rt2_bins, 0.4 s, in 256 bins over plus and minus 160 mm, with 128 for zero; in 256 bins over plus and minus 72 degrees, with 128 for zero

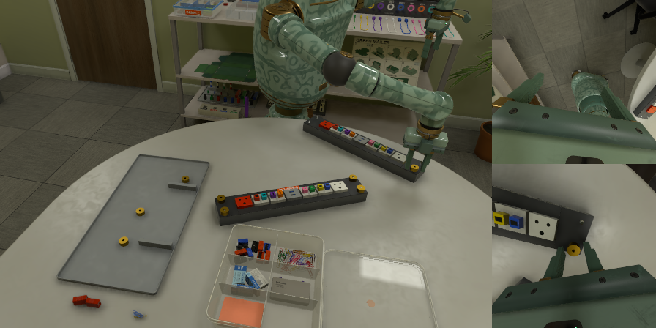R 627 -204 53, -1 0 -100, 90 43 -1, 35. L 435 293 234, 0 0 -100, 0 -100 0, 110. Base. Camera 848 -1253 763, -52 60 -61, 75 66 1

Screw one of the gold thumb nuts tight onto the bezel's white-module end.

0 128 128 128 127 128 72 220 128 128 128 128 128 128 0 128 128 128
